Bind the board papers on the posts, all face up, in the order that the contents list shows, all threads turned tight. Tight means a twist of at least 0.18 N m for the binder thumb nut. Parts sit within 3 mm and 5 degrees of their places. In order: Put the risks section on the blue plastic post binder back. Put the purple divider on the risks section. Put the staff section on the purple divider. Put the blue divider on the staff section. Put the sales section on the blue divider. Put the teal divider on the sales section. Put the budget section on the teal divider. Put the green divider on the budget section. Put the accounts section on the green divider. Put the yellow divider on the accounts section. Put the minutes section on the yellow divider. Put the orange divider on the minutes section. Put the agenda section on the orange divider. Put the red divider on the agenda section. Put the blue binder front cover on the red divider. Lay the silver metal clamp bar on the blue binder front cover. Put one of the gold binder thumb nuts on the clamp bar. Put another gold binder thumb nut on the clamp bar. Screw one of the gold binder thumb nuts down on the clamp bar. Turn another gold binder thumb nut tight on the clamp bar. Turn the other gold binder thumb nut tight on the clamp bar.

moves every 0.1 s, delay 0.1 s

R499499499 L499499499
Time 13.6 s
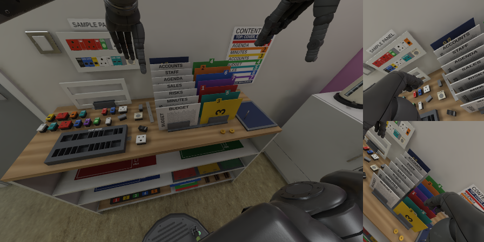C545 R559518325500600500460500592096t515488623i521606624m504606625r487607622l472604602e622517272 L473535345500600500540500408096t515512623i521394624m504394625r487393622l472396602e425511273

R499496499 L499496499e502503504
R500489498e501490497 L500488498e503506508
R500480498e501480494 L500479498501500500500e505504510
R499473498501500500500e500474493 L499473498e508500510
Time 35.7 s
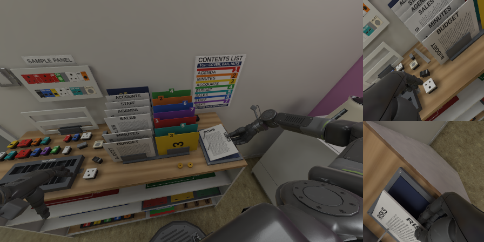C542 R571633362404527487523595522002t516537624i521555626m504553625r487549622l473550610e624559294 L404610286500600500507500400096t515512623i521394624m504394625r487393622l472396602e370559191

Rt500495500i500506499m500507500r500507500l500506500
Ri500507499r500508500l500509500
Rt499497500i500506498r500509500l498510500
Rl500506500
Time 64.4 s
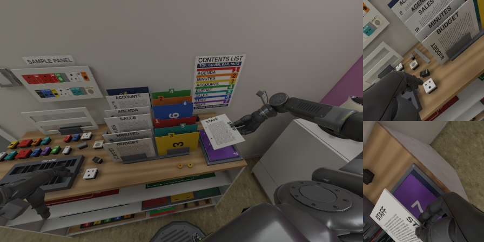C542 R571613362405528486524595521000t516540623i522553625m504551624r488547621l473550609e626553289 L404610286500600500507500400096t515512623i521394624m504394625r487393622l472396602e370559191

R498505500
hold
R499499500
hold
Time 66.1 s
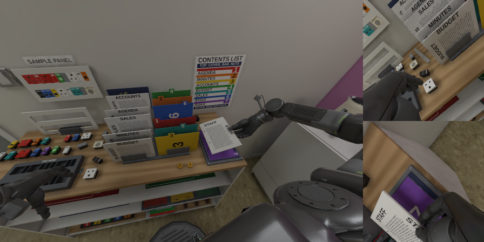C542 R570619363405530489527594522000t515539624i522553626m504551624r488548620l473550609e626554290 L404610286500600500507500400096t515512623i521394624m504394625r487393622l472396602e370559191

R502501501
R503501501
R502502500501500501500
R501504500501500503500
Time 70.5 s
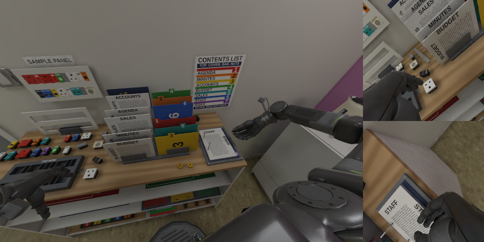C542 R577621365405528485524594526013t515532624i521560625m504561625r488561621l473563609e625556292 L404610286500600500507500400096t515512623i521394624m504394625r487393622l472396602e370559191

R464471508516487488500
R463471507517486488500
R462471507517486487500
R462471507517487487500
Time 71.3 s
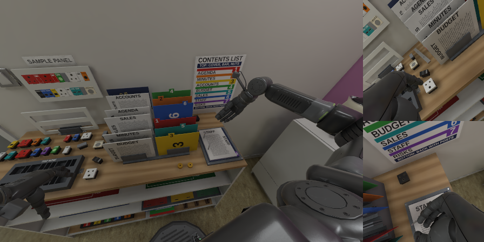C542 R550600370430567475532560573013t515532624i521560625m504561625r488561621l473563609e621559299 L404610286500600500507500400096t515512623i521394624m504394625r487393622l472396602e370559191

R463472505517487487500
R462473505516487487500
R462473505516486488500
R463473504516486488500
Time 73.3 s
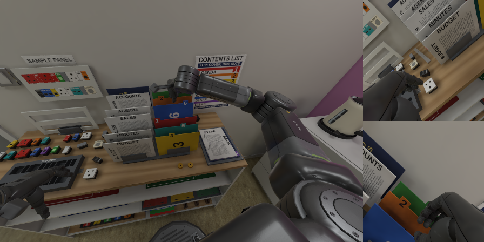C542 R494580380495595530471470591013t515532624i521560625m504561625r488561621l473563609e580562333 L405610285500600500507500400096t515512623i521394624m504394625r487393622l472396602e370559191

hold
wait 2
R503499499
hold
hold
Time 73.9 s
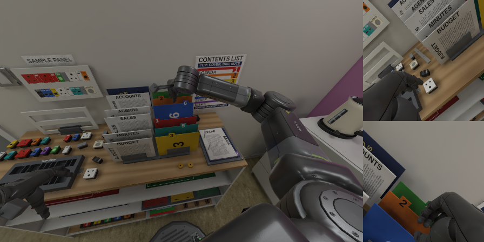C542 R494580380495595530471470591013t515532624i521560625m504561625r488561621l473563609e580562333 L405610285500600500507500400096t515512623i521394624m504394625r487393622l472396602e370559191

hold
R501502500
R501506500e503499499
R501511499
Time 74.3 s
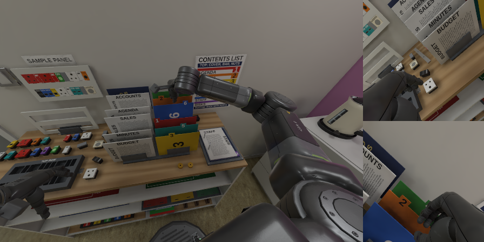C542 R494581379495595530471470591013t515532624i521560625m504561625r488561621l473563609e581562333 L405610285500600500507500400096t515512623i521394624m504394625r487393622l472396602e370559191

R501515499
R501518499
R501518500t500502500i500498500m500498500r500498500l500498500
R501513500t500504500i500496500m500495500r500496500l500496500
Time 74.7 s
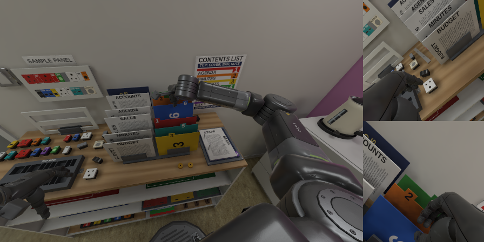C542 R494587379495595530471470591013t515533624i521560625m504561625r488561621l473563609e581564332 L405611286500600500507500400096t515512623i521394624m504394625r487393622l472396602e370559191

R501508499t500504500r500496500l500496500
R501503499t500504500i500496500m500495500r500496500l500496500
Rt500504500i500496500m500495500r500496500l500496500
Rt500504500i500496500m500495500r500496500l500496500
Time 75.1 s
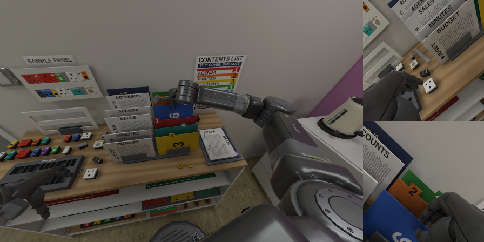C542 R495591379495595530471470591003t515537624i521556625m504555625r488556621l473558609e582566332 L405611286500600500507500400096t515512623i521394624m504394625r487393622l472396602e370559191

R500499500t500504500i500495500r500496500l500495500
Rt500507497i500496498m500499499r500495500l500495500
Rt502522490i499489495m500495497
Rt505535481i498483491m501492495
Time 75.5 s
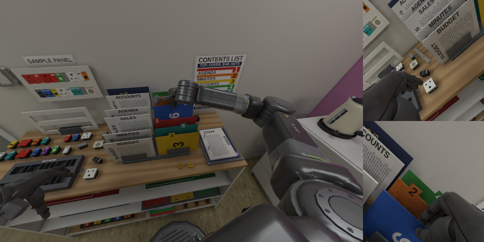C542 R494591379495595530471470591000t515539624i521553625m504552625r488551622l472552609e582566332 L405611286500600500507500400096t515512623i521394624m504394625r487393622l472396602e370559191

R501498500t505536480i498480490m501490495r501494497
R501495500t504535480i496479489m501489494l500499500
R501490500499500500500m500490495
R501483500496500500500l501498499
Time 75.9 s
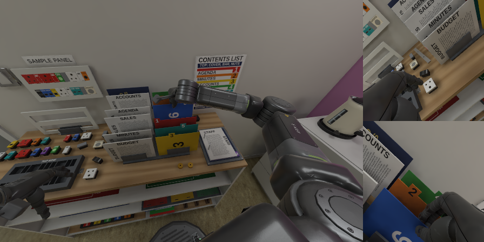C542 R494590379495595530471470591000t517542623i521554625m505552625r487550622l473551609e582566332 L405611286500600500507500400096t515512623i521394624m504394625r487393622l472396602e370559191

R500476501492500499500m500489494r501494497l501498499
R500468502489500498500
R503461501487501499500
R507452500487503501500e490473504
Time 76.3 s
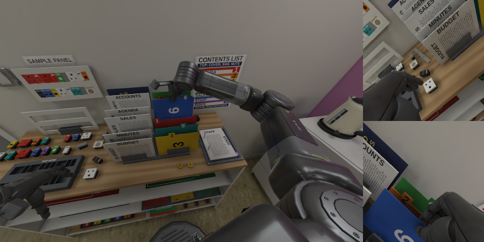C542 R494580379497598518470481594000t516542623i520554625m501551625r487550621l473549608e579561333 L405610286500600500507500400096t515512623i521394624m504394625r487393622l472396602e370559191

R514448498487507503500e494472502
R521447497487510506500t504534481i499478489m503491495r501498499e500472499
R529455496487512508500e507480497
R534464495486514510500
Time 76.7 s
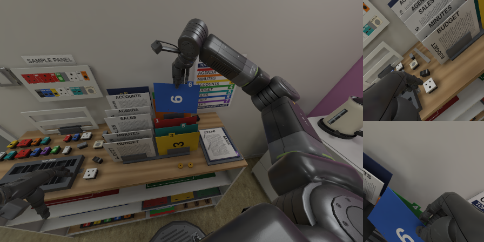C542 R500561378491600501480498598000t516542623i521554625m502550624r488548620l473549608e577551334 L405611286500600500507500400096t515512623i521394624m504394625r487393622l472396602e371559191

R536481494485516510500
R537491495484517511500
R537500495484516511500
R537504495484516511500t502534480i497477488m502491495r500498499
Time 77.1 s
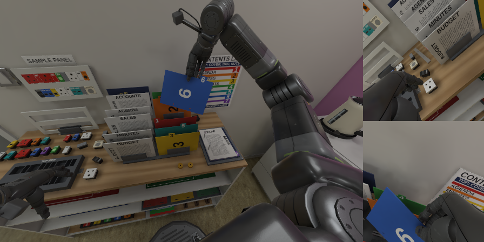C542 R514553375475595484501517599000t517542623i522554625m503550624r488548620l473549608e583548331 L405610285500600500507500400096t515512623i521394624m504394625r487393622l472396602e370559191

R538508494484516511500
R537511493484516511500
R537515493484516510500
R536517493484516510500
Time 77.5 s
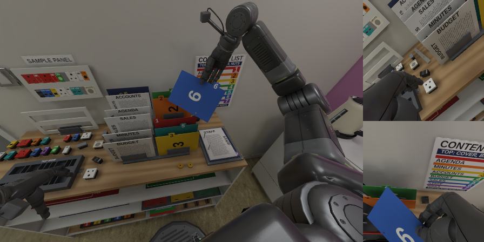C542 R528557372455585472518540590000t517542623i521554625m505550624r488548620l473549608e594552326 L405610285500600500507500400096t515512623i521394624m504394625r487393622l472396602e370559191

R536518493484516511500
R537519493484516511500
R537519493485516511500
R536519493485516511500
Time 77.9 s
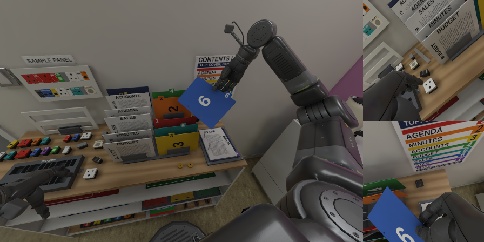C542 R542564369436569467529562573000t517542623i521554625m505551624r488548620l473549608e607557317 L404610285500600500507500400096t515512623i521394624m504394625r487393622l472396602e370559191

R536519492484516511500
R535519492484516510500t501533481m500491495
R535521492484516510500
R534526492485515510500
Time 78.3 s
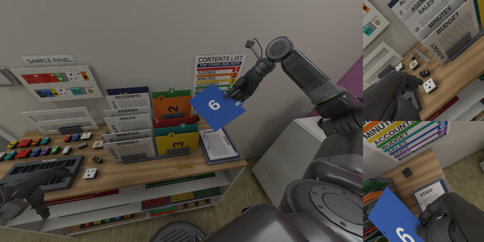C542 R555571366419551470532580551000t516542623i521554625m504550624r488548620l473549608e618557304 L404610286500600500507500400096t515512623i521394624m504394625r487393622l472396602e370559191

R531534492486514510500
R528544493488513509500
R523550494489511507500
R519551496491509506500
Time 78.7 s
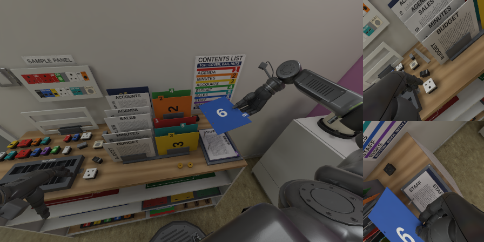C542 R567586363408534479528592528000t516542623i521554625m504550624r488548620l473549608e625553291 L404610286500600500507500400096t515512623i521394624m504394625r487393622l472396602e370559191

R513542497494506504500
R509529498496504502500
R503515498498502501500
hold
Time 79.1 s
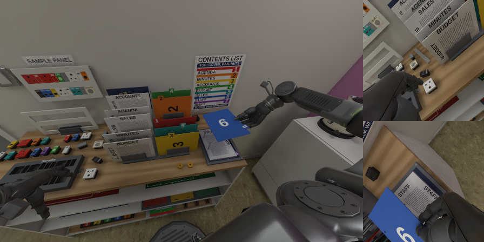C542 R572601362405528484525595519000t516542623i521554625m504550624r488548620l473549608e627552288 L404610286500600500507500400096t515512623i521394624m504394625r487393622l472396602e370559191

R499500500
hold
hold
hold
hold
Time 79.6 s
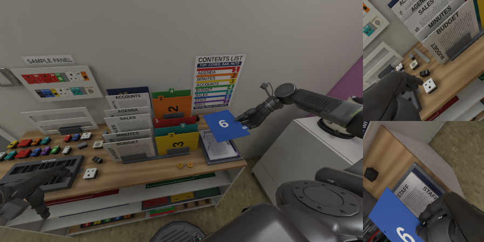C542 R572602362405527485525595518000t516542623i521554625m504550624r488548620l473549608e627552288 L404610286500600500507500400096t515512623i521394624m504394625r487393622l472396602e370559191

R498499501
R497499501
hold
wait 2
R498503500500500499500
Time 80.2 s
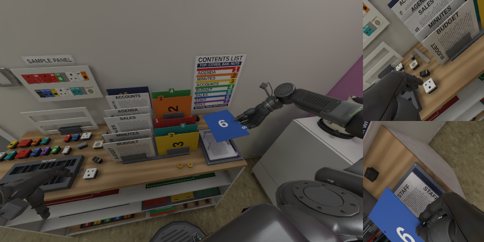C542 R572602362405528484525595518000t516542623i521554625m504550624r488548620l473549608e627552288 L404610286500600500507500400096t515512623i521394624m504394625r487393622l472396602e370559191

R497508500501500499500
R495515499503500497500t500533481i498476487r500499500
R495520499504499496500
R494523499505499495500
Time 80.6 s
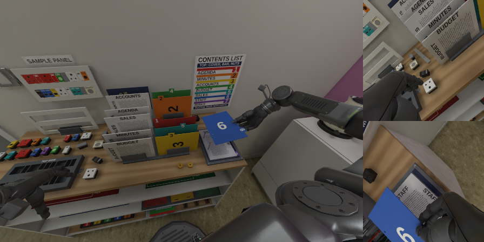C542 R571606362406531485527594521000t516542623i521554625m504551624r488548621l473549608e627552288 L404610286500600500507500400096t515512623i521394624m504394625r487393622l472396602e370559191

R494523500504500496500r501497499
R495518500503500497500
R497512500503500498500
R498505500502500498500
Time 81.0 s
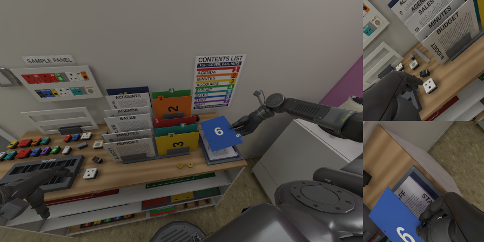C542 R569615362408536486531591526000t516542623i521554625m504551624r488548621l473549608e627553289 L404610286500600500507500400096t515512623i521394624m504394625r487393622l472396602e370559191

hold
R499499500
R499499500
hold
R499501500
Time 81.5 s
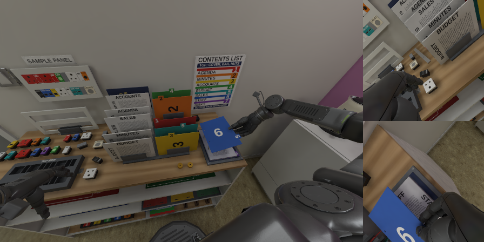C542 R569616362408537487533590527000t516542623i521554625m504551624r488548621l473549608e627552289 L404610286500600500507500400096t515512623i521394624m504394625r487393622l472396602e370559191

R499504500500499501500
R499506501
R499506501
R500505501
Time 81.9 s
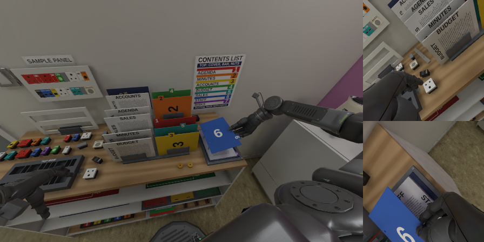C542 R569618362408537486532591527000t516542623i521554625m504551624r488548621l473549608e626553289 L404610286500600500507500400096t515512623i521394624m504394625r487393622l472396602e370559191

R501503500
R502501500
R503501500t500532482
R503502501
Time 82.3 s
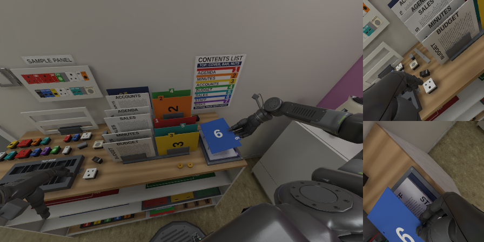C542 R570619362408536486532591527000t516542623i521554625m504551624r488548621l473549608e626553290 L404610286500600500507500400096t515512623i521394624m504394625r487393622l472396602e370559191

R501503501500500501500
R500506500500500504500
R501511500500500507500
R500514500500500509500
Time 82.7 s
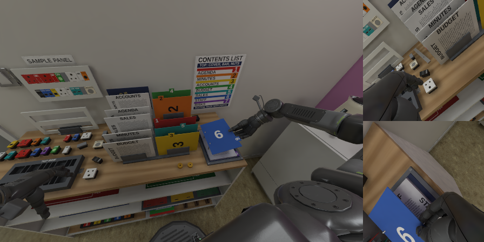C542 R571621362407533486529592527000t516542623i521554625m504551624r488548621l473549608e626554290 L404610286500600500507500400096t515512623i521394624m504394625r487393622l472396602e370559191

R500515500499500509500
R500514500499500507500
R499513500500500504500
R499509500
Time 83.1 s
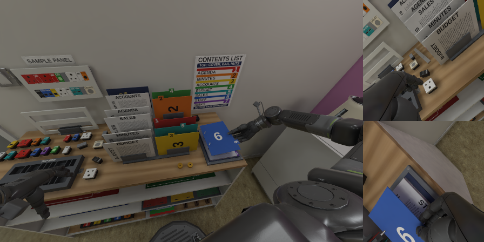C542 R571627362404523485518595527000t516542623i521554625m504551624r488548621l473549608e625557292 L404610286500600500507500400096t515512623i521394624m504394625r487393622l472396602e370559191

hold
R498500500500500500500
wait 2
R499501500
R498503500500500498500
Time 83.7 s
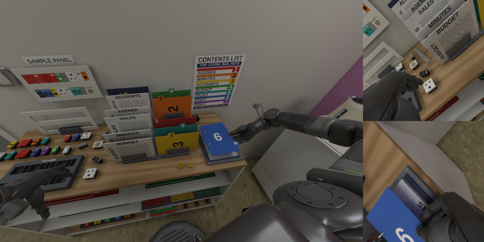C542 R571629362403522486517595527000t516542623i521554625m504551624r488548621l473549608e625558293 L404610286500600500507500400096t515512623i521394624m504394625r487393622l472396602e370559191

R498505500501500496500
R498506500501500493500
R498505500501500491500
R497502500502500491500t499525488i499481491m501494497
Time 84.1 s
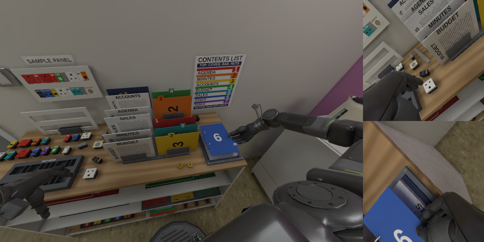C542 R571631362405527486522594528000t516542623i521554625m504551625r488548621l473549608e624558293 L404610286500600500507500400096t515512623i521394624m504394625r487393622l472396602e370559191

R497500500502500493500t499509497i500493498m500498499r500499499
R497499500501500495500t500499500i500501500m500500499r500500499l500501500
Rt500498500m500501499r500501500l500502500
Rt500498500i500501499m500501499r500501500l500503500
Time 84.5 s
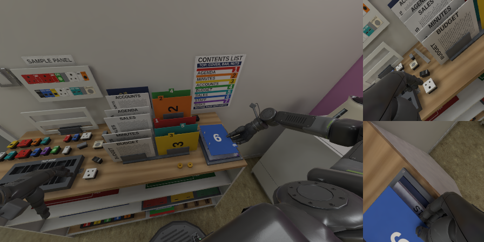C542 R570632362408536486531590530000t516541623i521556626m504552625r488550622l474549608e625557292 L404610286500600500507500400096t515512623i521394624m504394625r487393622l472396602e370559191

Rt500498500i500501499m500502500r500502500l500503500
Rt499494500i500504499m500507500r500507500l499506500
Rt499493501i500505500r500508499l499509501
Ri500503501r500508500
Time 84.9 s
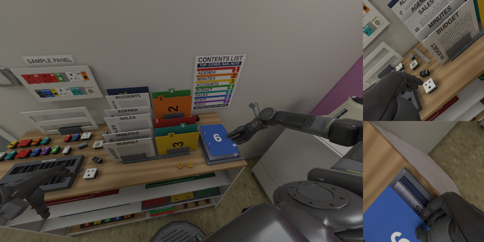C542 R570632362408537486532590530004t516538623i521558625m504556625r488553622l473554608e625557292 L404610286500600500507500400096t515512623i521394624m504394625r487393622l472396602e370559191

Rt500498501m500502501l500506501
Ri500499500
hold
R500500500
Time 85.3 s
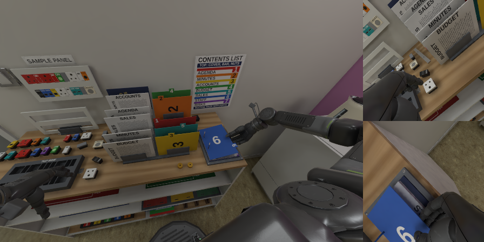C542 R570632362408537486532590530013t515533625i521561626m504561625r488561622l473563609e625557292 L404610286500600500507500400096t515512623i521394624m504394625r487393622l472396602e370559191

hold
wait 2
R502500500
R504501500
R509503501
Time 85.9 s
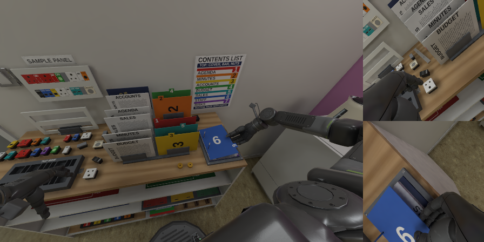C542 R571632362408537486532590530013t515533625i521561626m504561626r488561622l473563609e625557292 L404610286500600500507500400096t515512623i521394624m504394625r487393622l472396602e370559191

R512504502
R514503503
R514499503
R513491503
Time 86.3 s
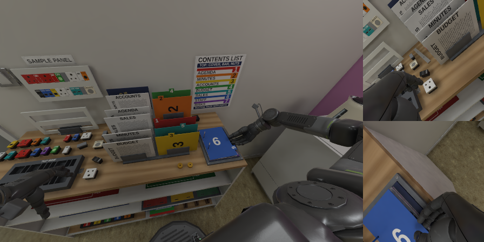C542 R576634363408537486532590530013t515533625i521561625m504561626r488561622l473563609e625557293 L404610286500600500507500400096t515512623i521394624m504394625r487393622l472396602e370559191

R510482502
R500472502502498498500
R488467501504496496500
R471462501508493494500
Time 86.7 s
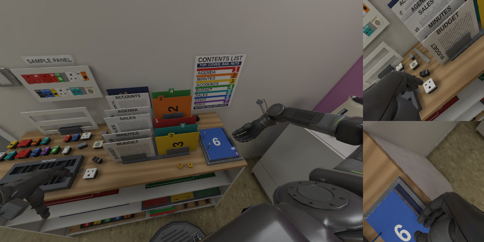C542 R578626364409538486532589531013t515533625i521561625m504561626r488561622l473563609e625555291 L404610286500600500507500400096t515512623i521394624m504394625r487393622l472396602e370559191

R457461500511490492500
R447460500513488490500
R442460500514487489500
R440459500515486489500
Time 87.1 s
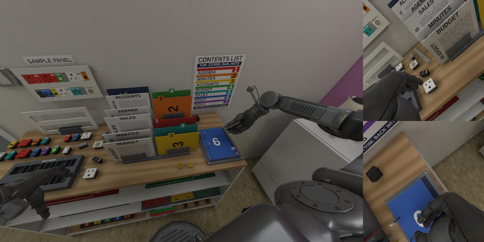C542 R562611364417552480537579549013t515533625i521561625m504561626r488561622l473563609e626553290 L404610286500600500507500400096t515512623i521394624m504394625r487393622l472396602e370559191

R439460499516486489500
R440461499515487489500e480516534
R440461499515487489500e471513542
R440465499515486488500e463510547
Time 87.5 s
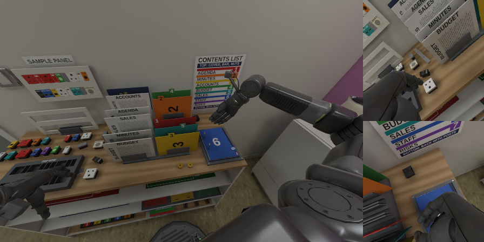C542 R539597363430568478537560571013t515533625i521561625m504561626r488561622l473563609e621559299 L404611286500600500507500400096t515512623i521394624m504394625r487393622l472396602e370559191

R438472498516486488500
R437479498516486488500
R436486498516486488500
R435491497516485488500
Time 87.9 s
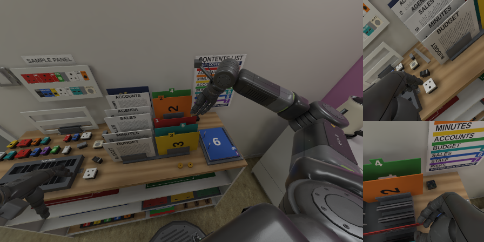C542 R515586363448584483530536588013t515533625i521561625m504561626r488561622l473563609e605562318 L405610285500600500507500400096t515512623i521394624m504394625r487393622l472396602e370559191

R436493497516485488500
R436493496516485488500e438492528
R436493496517486488500e437488523
R437494496517486488500e437487517
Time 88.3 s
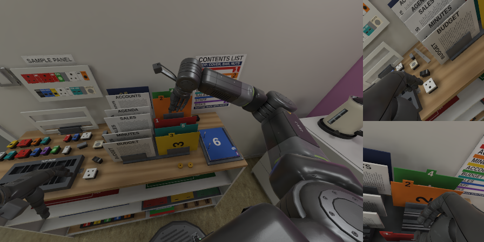C542 R490584362466594494514512598013t515533625i521561625m504561626r488561622l473563609e580562333 L405610285500600500507500400096t515512623i521394624m504394625r487393622l472396602e370559191

R436495496517485488500e434488511
R436493496516485488500e437486506
R438494496516486488500e439486501
R440497496516486488500e441487496
